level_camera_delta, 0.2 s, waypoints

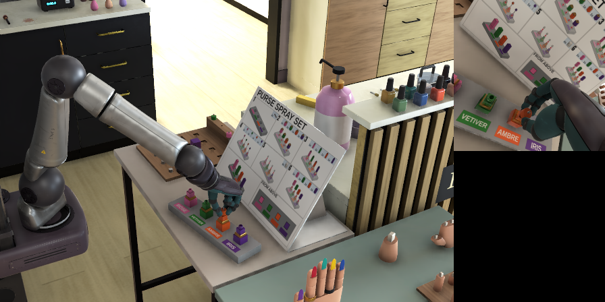R -6 948 1271, -1 100 0, 81 1 59, 8, tips 13 36 123, 24 60 125, 5 58 124, -10 43 56, -22 42 51. Base. Camera 1033, 0 51 86, 100 -1 0

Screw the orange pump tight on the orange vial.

R499499500500548499492t504523490i497486494m500491496r500500500l500500500 B500500500
